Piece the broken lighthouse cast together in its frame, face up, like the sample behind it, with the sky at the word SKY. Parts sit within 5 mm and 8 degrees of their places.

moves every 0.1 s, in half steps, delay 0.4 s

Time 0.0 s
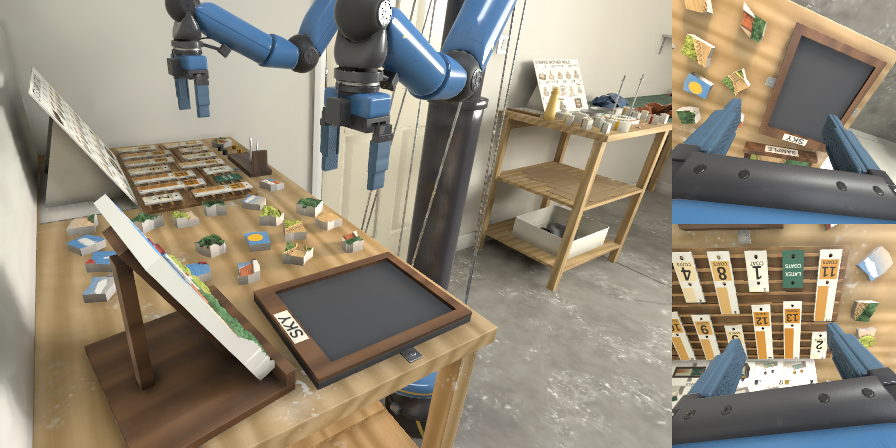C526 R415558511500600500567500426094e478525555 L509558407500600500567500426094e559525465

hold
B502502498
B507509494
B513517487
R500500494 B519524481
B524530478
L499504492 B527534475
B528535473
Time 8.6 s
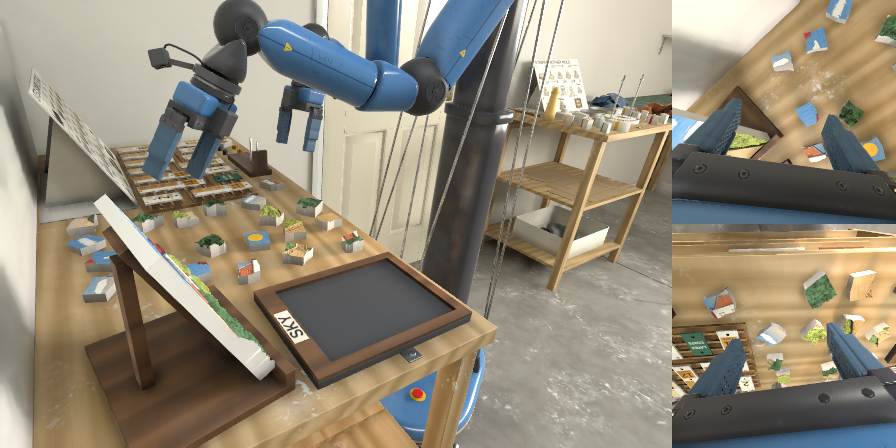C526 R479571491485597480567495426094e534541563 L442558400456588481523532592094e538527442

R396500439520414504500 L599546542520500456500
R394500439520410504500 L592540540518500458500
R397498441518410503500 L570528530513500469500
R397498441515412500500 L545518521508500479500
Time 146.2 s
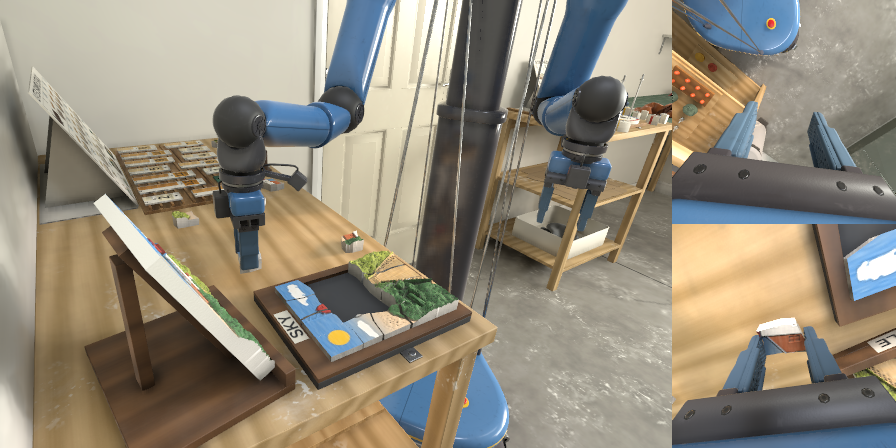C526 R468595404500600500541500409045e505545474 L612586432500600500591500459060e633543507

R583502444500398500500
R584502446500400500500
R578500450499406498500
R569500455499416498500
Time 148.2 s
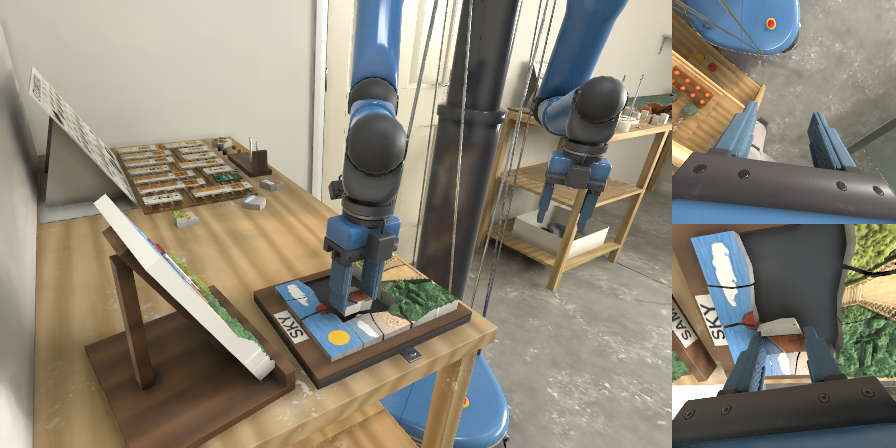C526 R511595376493600495580508559045e520539459 L612586432500600500591500459060e633543507

hold
hold
hold
R500500500500500500510
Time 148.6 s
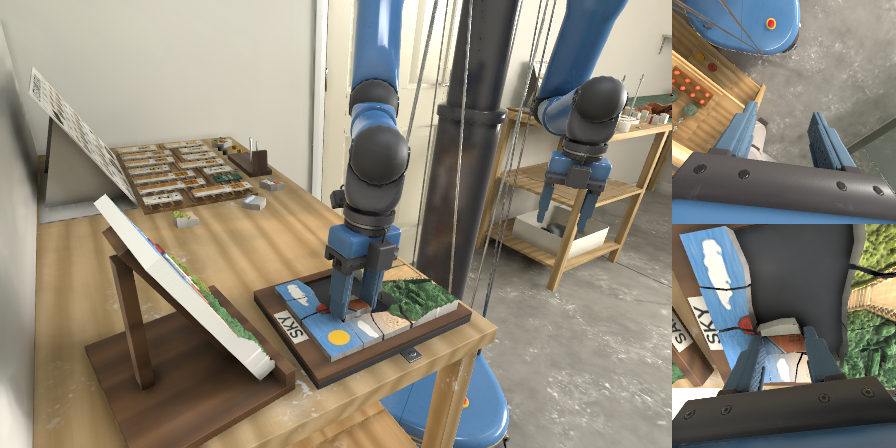C526 R511599376492599494580510559045e520539459 L612586432500600500591500459060e633543507

R500500500500500500506
hold
hold
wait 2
R497500499
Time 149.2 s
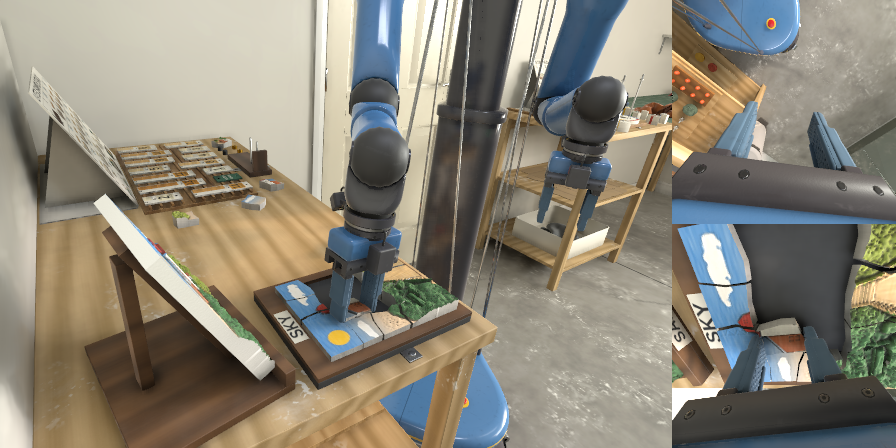C526 R511599375492599494580510559045e520538459 L612586432500600500591500459060e633543507

R494500494
R491500492
hold
hold
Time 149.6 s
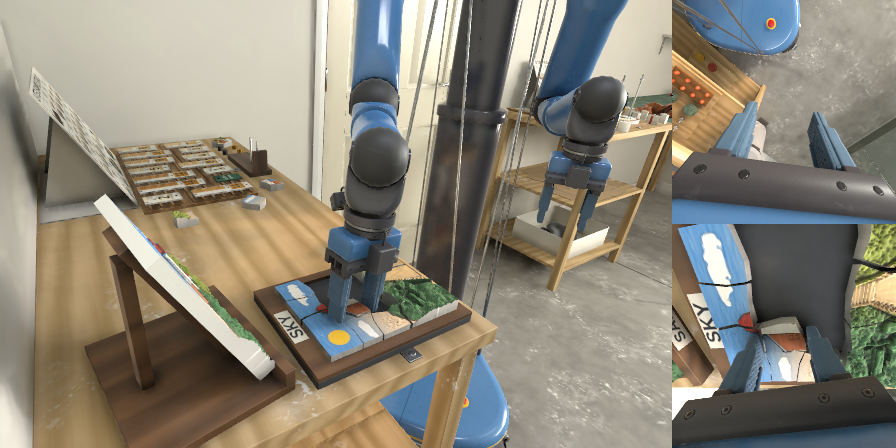C526 R511599375492599494580510559051e520538459 L612586432500600500591500459060e633543507

R503500501
R503500503
hold
hold
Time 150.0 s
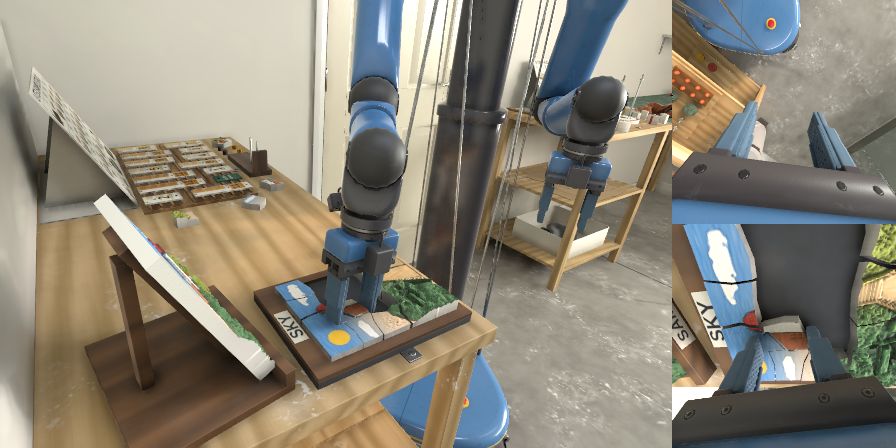C526 R510599374492599494580510559051e520538457 L612586432500600500591500459060e633543507

hold
R501482502
R501466508
R502466539502506499500
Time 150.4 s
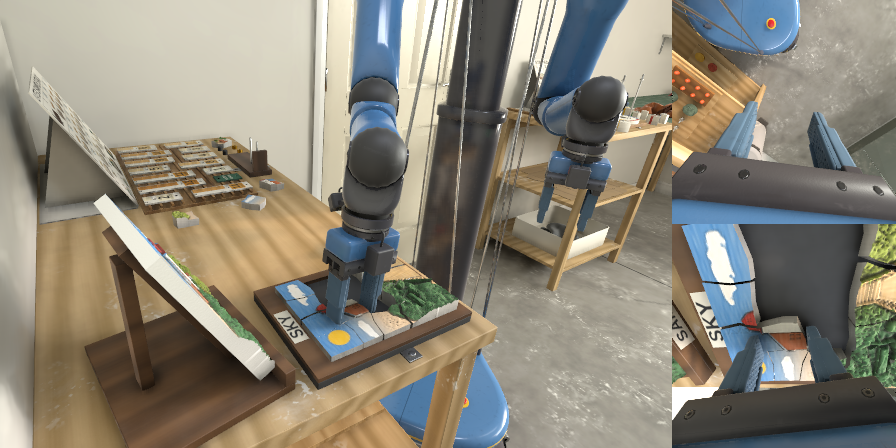C526 R510599374492599494580510559051e520538458 L612586432500600500591500459060e633543507

R503478577503510497504
R503490602503512495500
R502500613503514495500
R503504615503514495500
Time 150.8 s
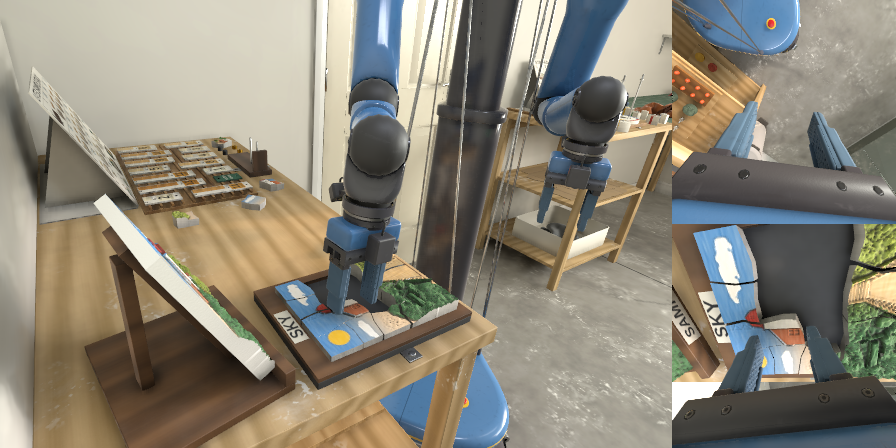C526 R511594376492599494581510558051e520539459 L612586432500600500591500459060e633543507

R505504614503514495500
R505506614504514494500
R504506612504514494500
R504506606505512496500
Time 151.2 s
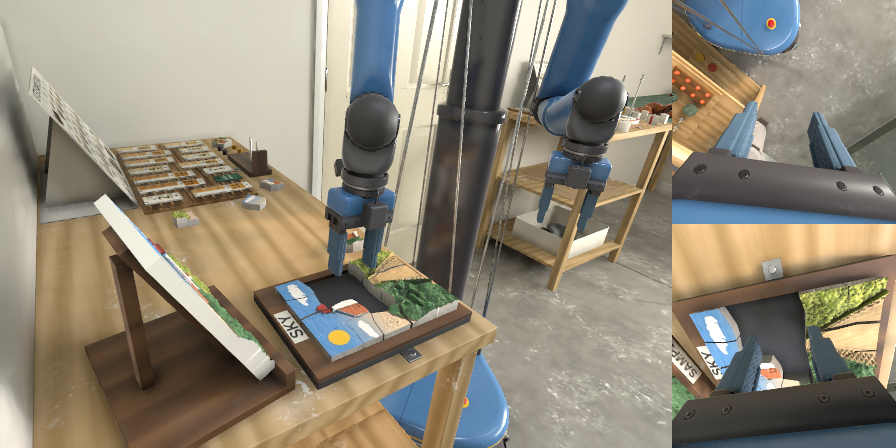C526 R511592398495600496586507550055e521548476 L612586432500600500591500459060e633543507

R505504593503510497500
R502502566503508497500
R501502542503506497500
R500502519
